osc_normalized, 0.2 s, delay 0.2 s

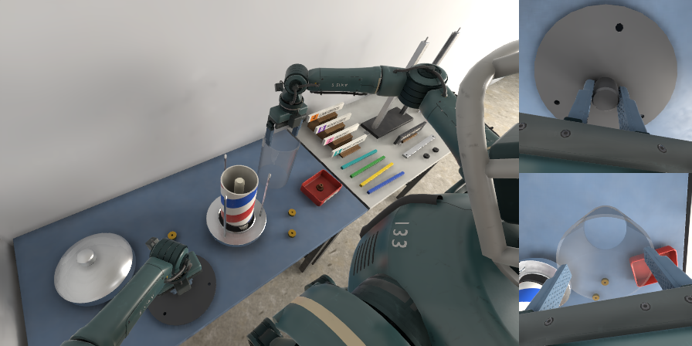R 554 -145 205, 0 0 -100, -1 -100 0, 99. L 359 309 25, 1 1 -100, 0 -100 -1, 31. Base. Camera 122 315 766, 47 -43 -77, -56 -82 11

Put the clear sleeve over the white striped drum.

[-0.001, 0.003, 0.193, 0.000, 0.000, 0.000, -0.94, 0.000, 0.000, 0.000, 0.000, 0.000, 0.000, 0.61, 0.000, 0.000, 0.000]
